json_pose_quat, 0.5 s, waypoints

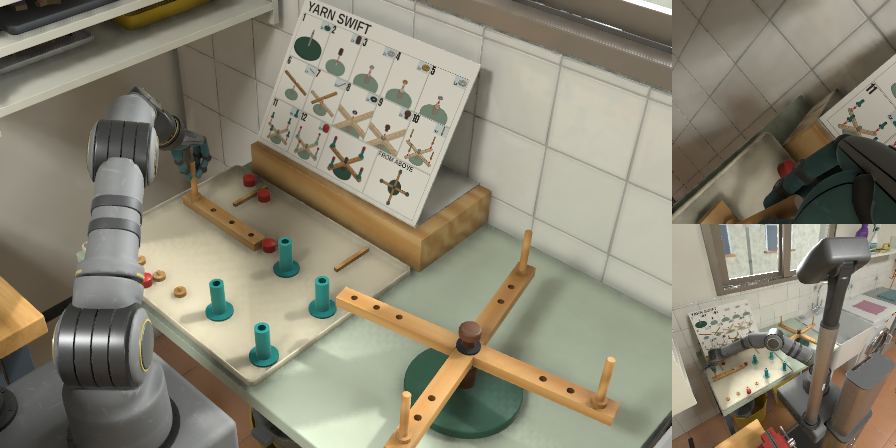R 502 419 84, 1 0 -100, 100 6 1, 5, tips 13 30 104, 18 49 106, 4 46 105. Base. Camera -265 -717 991, 57 56 -61, 70 -72 0
{"arm": {"position": [0.502, 0.419, 0.084], "rotation": [0.003, 0.686, 0.728, 0.001], "gripper": 0.005, "thumb": [0.013, 0.030, 0.104], "index": [0.018, 0.049, 0.106], "middle": [0.004, 0.046, 0.105]}, "base": [0.000, 0.000, 0.000]}

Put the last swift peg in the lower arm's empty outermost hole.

{"arm": {"position": [0.502, 0.413, 0.110], "gripper": 0.000, "thumb": [0.014, 0.039, 0.102], "index": [0.017, 0.042, 0.104], "middle": [0.004, 0.045, 0.104]}}
